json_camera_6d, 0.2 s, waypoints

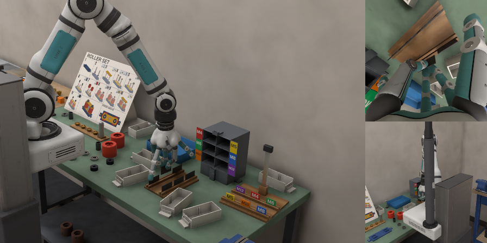R -59 155 1666, 0 90 43, -70 -31 65, 2, tips 0 -7 146, 102 -33 138, 6 7 148, -6 7 148, -103 -34 137. Base. Camera 852, 4 -92 -38
{"arm": {"position": [-0.059, 0.155, 1.666], "rotation": [-0.714, 0.301, -0.632, -0.700, -0.306, 0.646], "gripper": 0.002, "thumb": [0.000, -0.007, 0.146], "index": [0.102, -0.033, 0.138], "middle": [0.006, 0.007, 0.148], "ring": [-0.006, 0.007, 0.148], "little": [-0.103, -0.034, 0.137]}, "base": [0.000, 0.000, 0.000]}

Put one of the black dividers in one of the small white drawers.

{"arm": {"position": [-0.058, 0.147, 1.655], "rotation": [-0.827, 0.231, -0.512, -0.561, -0.348, 0.751], "gripper": 0.000, "thumb": [0.000, -0.004, 0.144], "index": [0.096, -0.031, 0.142], "middle": [0.002, 0.002, 0.144], "ring": [-0.002, 0.002, 0.144], "little": [-0.100, -0.033, 0.140]}, "base": [0.000, 0.000, 0.000]}
